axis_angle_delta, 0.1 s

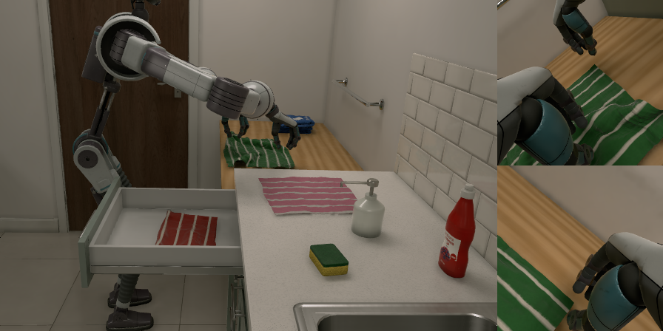R 698 -163 913, 4 4 -100, 100 4 4, 26, tips 21 35 153, 30 81 154, 6 81 154. L 511 8 919, 7 -3 -100, -92 39 -7, 27, tips 21 -34 154, 30 -81 155, 6 -82 155. Base. Camera 31 -2035 1503, 25 91 -33, 97 -25 5

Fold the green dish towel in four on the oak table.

right position: 1.2 0.1 -0.8; rotation: -0.96 0.29 0.00 1.5; gripper: 2.6; thumb: 0.0 0.0 0.0; index: 0.0 0.0 0.0; middle: 0.0 0.0 0.0
left position: -1.0 -4.6 -1.0; rotation: 0.13 0.43 -0.89 1.1; gripper: 2.6; thumb: 0.0 0.0 0.0; index: 0.0 0.0 0.0; middle: 0.0 0.0 0.0
base: 0.0 0.0 0.0
